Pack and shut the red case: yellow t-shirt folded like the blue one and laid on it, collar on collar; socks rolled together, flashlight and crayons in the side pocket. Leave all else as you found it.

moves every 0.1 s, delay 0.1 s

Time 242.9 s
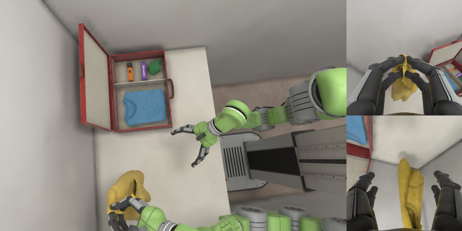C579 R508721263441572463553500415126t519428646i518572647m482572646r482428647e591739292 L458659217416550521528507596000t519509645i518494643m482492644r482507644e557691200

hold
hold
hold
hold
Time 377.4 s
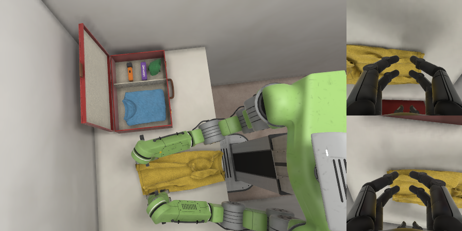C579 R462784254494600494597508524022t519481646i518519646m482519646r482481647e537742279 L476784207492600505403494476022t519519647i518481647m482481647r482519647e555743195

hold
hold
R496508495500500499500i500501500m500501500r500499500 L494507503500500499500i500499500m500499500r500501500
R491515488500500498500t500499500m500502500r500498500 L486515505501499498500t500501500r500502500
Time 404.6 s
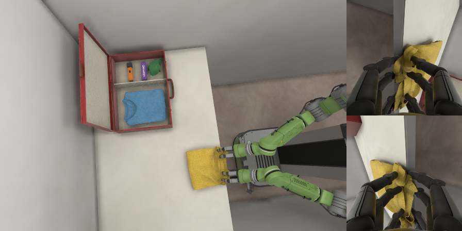C579 R562812258426566489566575503020t519480646i518516645m482517646r482488645e671765309 L565812229425566495435425489020t518520646i518484645m482484645r482513644e681763200

Rt500506498i500495498m500494498r500503499 Lr500496499
R499503500500500501500t500507498
R500503500499500503500i500495499 L500503500500500502500t500495498
R501503500499500505500 L501503500500500504500i500504499
R501502500499500505500 L502503500500500505500m500504499
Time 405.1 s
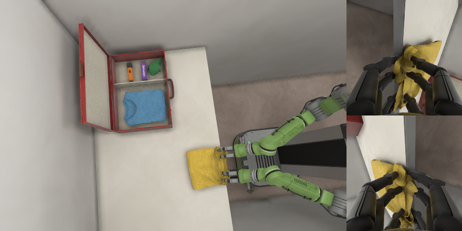C579 R562812258424564488564577503018t519481646i518515645m482516645r482489644e672765309 L565812229424564495436424489019t518520646i518485645m482485645r482513644e682763200

R501502500499500505500i500495499m500495499r500502500 L502502500499500505500t500495499
R502502500499501505500 L502502500499499505500
R502502500499501505500t500505499r500502500 L503502500500499506500
R502502500499500505500t500505499i500496499m500496499 L503502500500500506500t500496499i500503499m500503499r500497499
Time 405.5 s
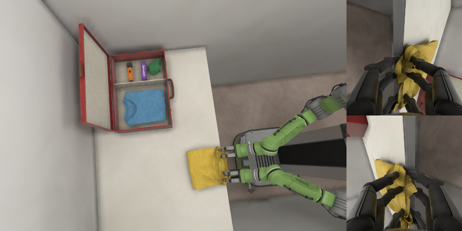C579 R563812258420559488559581502014t519483646i518513645m482513645r482490644e674765311 L566812229419559494442419489015t518517645i518487644m482486644r482512644e684764198

R502501500500500505500r500503499 L503502500499500504500t500496499i500504499m500504499r500496499
Rt500506498i500496499m500496499 L502502501499500502500t500495499i500505499m500504499r500495499
L501502501500500501500t500494498i500506498m500505498r500493498
L501502500t500493498i500507498m500506498r500492497
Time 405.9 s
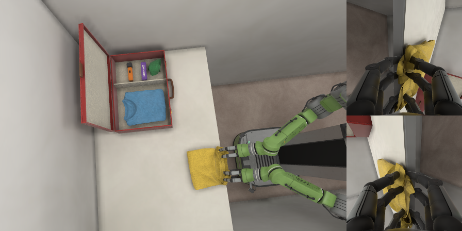C579 R563812259417554488554584502011t519485646i518511645m482511644r482491644e675765313 L566812229416554494446416490011t518516645i518489644m482489644r482510644e685764197

Lt500492498i500508498m500508498r500491497
Lt500492497i500509497m500509497r500490496
Lt500493498i500507498m500507498r500491497
Ri500497499 Lt500496499i500502500m500502500r500495499
hold
Li500503499
Lt500494498i500505498m500504498r500493497
Lt500493498i500507497m500506498r500492497
Lt500492497i500508497m500507497r500491496
Lt500495498i500504498m500504499r500494498
Li500504499
Rr500503499
R500501500 L500501500
R501496500 L501497500
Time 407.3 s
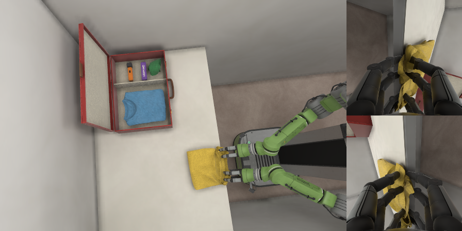C579 R563812259417554488554584502010t519485646i518511644m482510644r482491644e675765313 L567812229416554494447416490009t518515646i518490645m482491645r482510646e686764197

R502491500 L502492500
R502489500t500505499i500496499m500497499r500503499 L502490500t500495499i500505498
R502489500t500506498i500495498m500495498r500505498 L501487500500500499500t500494498i500506497m500506498r500493497
R498484500500500497500t500506498i500493498m500494498r500506498 L498484500500500497500t500493498i500507497m500507497r500491496
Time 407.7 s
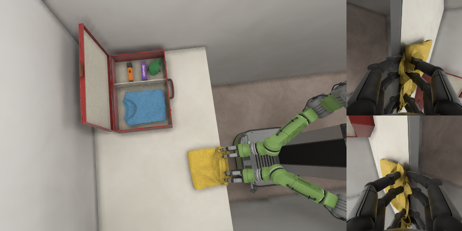C579 R564809259417554488555584502008t519487645i518511644m482510644r482492644e675765313 L567809229416554494446416490007t518513645i518490645m482490645r482509645e686763197

R495481500500500494500t500507497i500492497m500492497r500508497 L495481500501500494500t500492497i500509496m500509496r500490495
R494480499501500493500t500508497i500490496m500491497r500509497 L493480500501500493500t500492497i500510496m500510496r500488495
R494481499501499492500t500509497i500489496m500490496r500510496 L493480499501501493500t500491496i500511495m500512495r500487494
R494481499501499492500t500509496i500488495m500488495r500512495 L494480499501501493500t500490496i500513495m500513495r500486494
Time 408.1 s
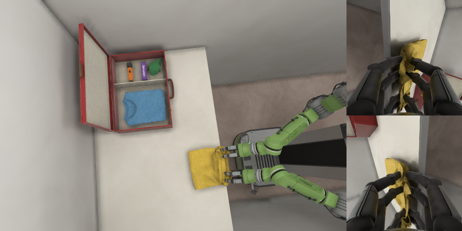C579 R562802258421560489560580502005t519488645i518510644m482509644r482492644e674764311 L566802229420560494441420489005t518512645i518491645m482491645r482508645e685762198

R495483499501500493500t500511496i500486494m500486494r500513494 L495483499501500493500i500514494m500514494r500485493
R498490499t500511495i500485493m500485493r500515493 L498490500t500489495i500515493m500515493r500483492
R500497500500500499500t500512495i500484493m500484493r500516493 Lt500488495i500517492m500517492r500482491
Rt500513494i500482492m500482492r500517492 Lt500487494i500518491m500518491r500481490
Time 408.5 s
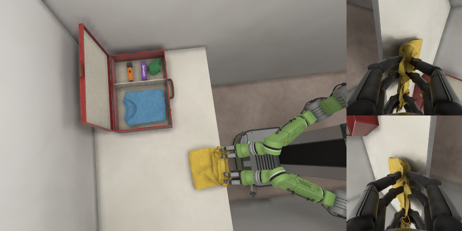C579 R560795258427567489567574503004t519489645i518510644m482509644r482493644e670763308 L563795228426567496434426488004t518511645i518491645m482491645r482508645e681761201

Rt500514494i500481491m500481491r500518491 Lt500486494i500519491m500519491r500480490
Rt500515493i500480490m500479490r500520490 Lt500485493i500520490m500521490r500478489
Rt500516492i500479489m500478489r500521489 Li500522489m500522489r500477488
Rt500517492i500477488m500477488r500522488 Lt500484492i500523488m500523488r500476487
R499497500t500518491i500476487m500476487r500523487 L498497500t500483492i500524487m500524487r500475486
R493487499500500498500i500475486m500475486r500525486 L493487500500500498500t500482491i500525486m500525486r500474485
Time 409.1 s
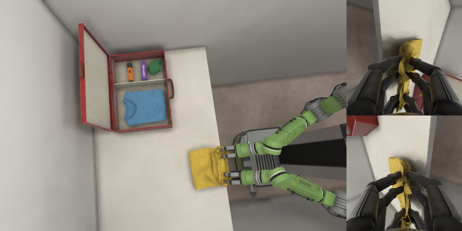C579 R560795258427567489567574503004t519490645i518509645m482509645r482493645e670763308 L563795228426567496434426488003t518511645i518491645m482491645r482508645e681761201

R487478498500500497500t500519490i500474485m500474485r500526485 L488478499500500497500t500481490i500526485m500527485r500473484
R484473498500500496500t500520489i500473484m500473484r500527484 L485473498500501496500t500480490i500527484m500528484r500472483
R485473499501500496500t500521489i500472484m500471483r500528483 L485473498500501496500t500480489i500528483m500529483r500471482
R485472499501500496500t500521488i500471483 L485472499501500496500t500479488i500529482m500530482r500469480
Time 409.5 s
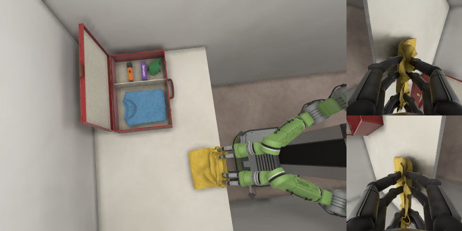C579 R556787258429569489570572504003t519490645i518509645m482509645r482493644e664762304 L559787228428569496431428489003t518510645i518491645m482491645r482508645e675760203

R486473498500500497500t500522488i500470482m500469482r500530482 L486473499501500496500t500478488i500531481m500531481r500468480
R487472498500500497500t500523487i500468481m500468480r500531480 L487472498500500497500t500477487i500532480m500532480r500467479
R489472499501500496500i500467480 L489471499500500497500i500532479m500533479r500467478
R492471499501499496500t500524486i500466479m500466478r500532478 L493471499500499496500t500476486i500533478m500534478r500466477
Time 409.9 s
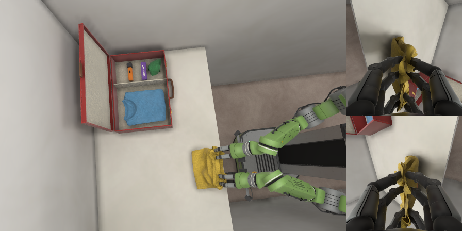C579 R549776257432573489573568504003t519490645i518510645m482509645r482493644e655759299 L553776227432573497428432489003t518510645i518491645m482491645r482507645e665757207

R495470499500498497500r500533478 L495469499500499496500i500534478r500465476
R497469500500498497500i500466478 L498469500501498497500
R498469500500499497500 L500469501501498497500
R499468500501499497500 L501469501500498497500
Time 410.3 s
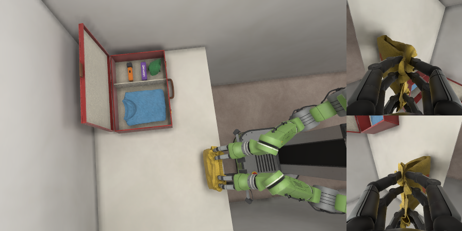C579 R547763257436576488576565506003t519490645i518509645m482509645r482493644e646755295 L550763227436576496425436487003t518510645i518491645m482491645r482507645e656752209

R501469500501498497500 L502469500500499497500
R503469500 L504469500500499498500
R505470501500499499500 L506470501500498499500
R507471501500498499500 L509471502
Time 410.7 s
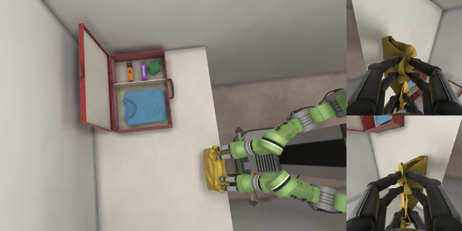C579 R546750257439578487578562508003t519490645i518509645m482509645r482493644e640748292 L551750227438579495423439485003t518510645i518491645m482491645r482507645e650746211

R508471501 L510470501500498500500
R508471501500499500500 L510470501
R507474501500499500500 L508475501500499500500
R504485500500499500500 L505486501500499500500
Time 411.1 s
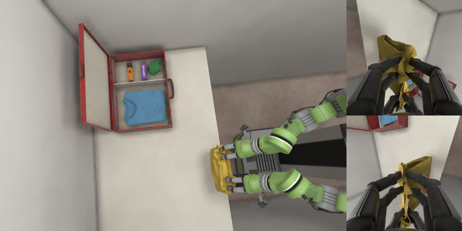C579 R549737257440579486578561510003t519490645i518509645m482509645r482493644e637742290 L554737227439579494423439483003t518510645i518491645m482491645r482507645e647740213

L502496500
hold
hold
hold
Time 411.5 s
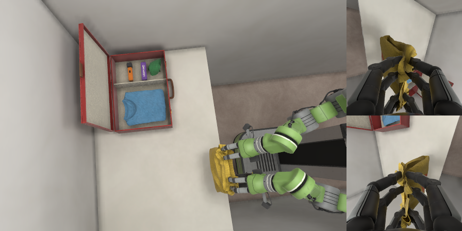C579 R550733257440579485578561511003t519490645i518509645m482509645r482493644e636740290 L555733228439579493423439483003t518510645i518491645m482491645r482507645e647738213

hold
hold
hold
hold
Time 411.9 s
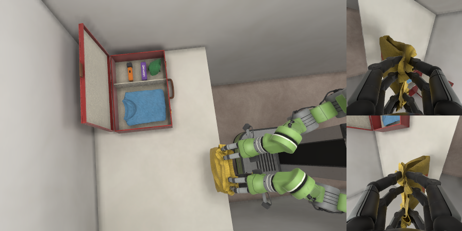C579 R550733257440579485578561511003t519490645i518509645m482509645r482493644e636740290 L555733227439579493423439483003t518510645i518491645m482491645r482507645e647738213

hold
B502497500
B506490500
B512482500
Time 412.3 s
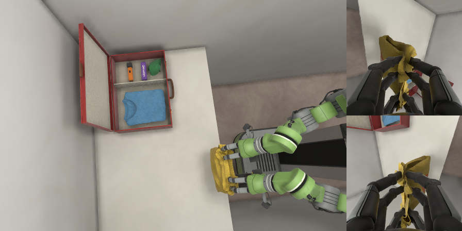C579 R550733257440579485578561511003t519490645i518509645m482509645r482493644e635740290 L555733228439579493423439483003t518510645i518491645m482491645r482507645e646738214

B517474500
B523467500
B527461499
B531455499
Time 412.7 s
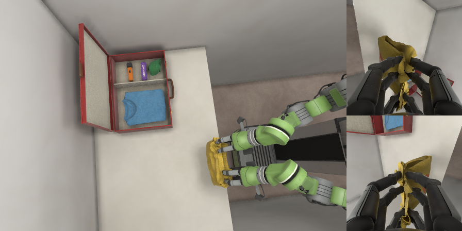C579 R543733266440579485578562511003t519490645i518509645m482509645r482493644e628740299 L548733236439579494423438483003t518510645i518491645m482491645r482507645e639738223

B534450499
B537446500
B539443500
B540441500
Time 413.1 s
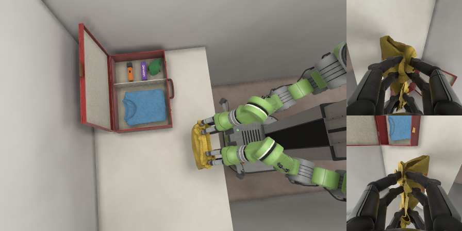C579 R526733285440579485578561510003t519490645i518509645m482509645r482493644e612740318 L531733256439579494423439483003t518510645i518491645m482491645r482507645e623738242

B540440499
B540440499
B540442499
B539444500
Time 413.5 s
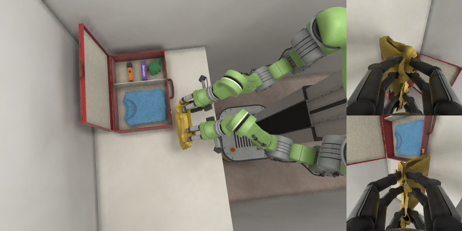C579 R507733309440579485578561510003t519490645i518509645m482509645r482493644e593740341 L512733279439579494423439483003t518510645i518491645m482491645r482507645e604738265

B536447500
B533452500
B529457499
B525463499
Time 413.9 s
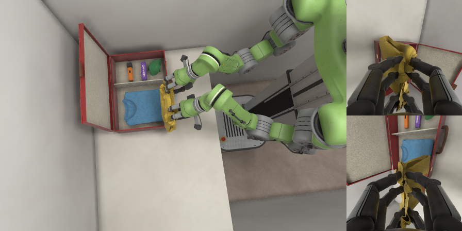C579 R489734330440579485578561510003t519490645i518509645m482509645r482493644e576740362 L494733301439579493423439483003t518510645i518491645m482491645r482507645e586738285

B521469500
B516477500
B511485500
B505492500
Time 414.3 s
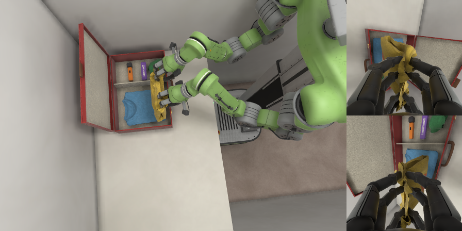C579 R479733343440579485578561510003t519490645i518509645m482509645r482493644e565740374 L484733313439579493423439483003t518510645i518491645m482491645r482507645e576738298

hold
hold
hold
hold
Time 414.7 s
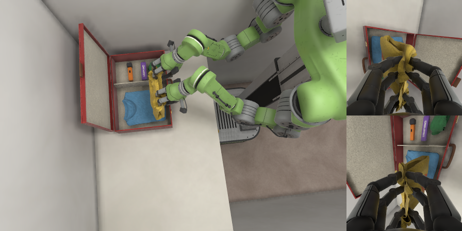C579 R478733344440579485578561510003t519490645i518509645m482509645r482493644e564740376 L483733314439579494423439483003t518510645i518491645m482491645r482507645e575738300

hold
hold
hold
hold
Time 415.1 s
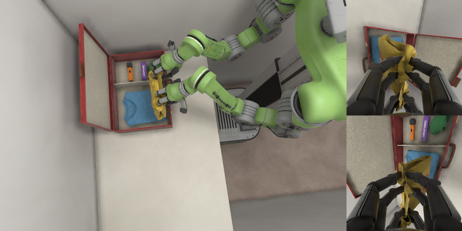C579 R478733344440579485578561510003t519490645i518509645m482509645r482493644e564740376 L483733314439579494423439483003t518510645i518491645m482491645r482507645e574738300

hold
hold
hold
hold
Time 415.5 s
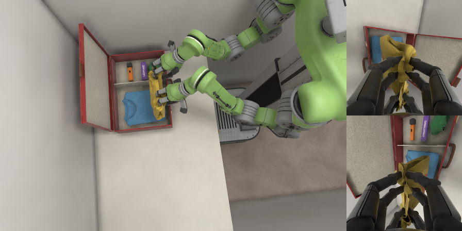C579 R478733344440579485578561510003t519490645i518509645m482509645r482493644e564740376 L483733314439579494423439483003t518510645i518491645m482491645r482507645e574738300

hold
hold
hold
hold
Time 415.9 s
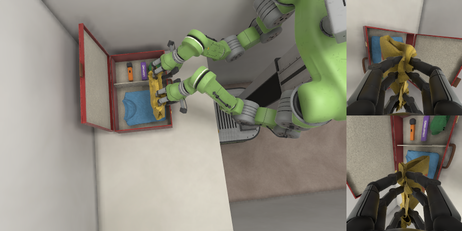C579 R478733344440579485578561510003t519490645i518509645m482509645r482493644e564740376 L483733314439579494423439483003t518510645i518491645m482491645r482507645e574738300

hold
hold
hold
hold
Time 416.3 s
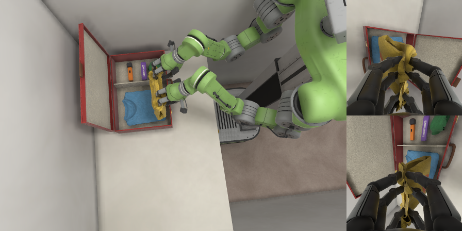C579 R478733344440579485578561510003t519490645i518509645m482509645r482493644e564740376 L483733314439579494423439483003t518510645i518491645m482491645r482507645e574738300

hold
hold
hold
hold
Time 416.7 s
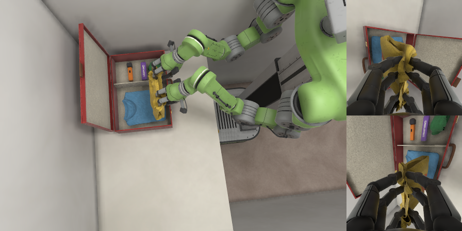C579 R478733344440579485578561510003t519490645i518509645m482509645r482493644e564740376 L483733314439579494423439483003t518510645i518491645m482491645r482507645e574738300

hold
hold
hold
R502511501500500498500 L502511501500500498500
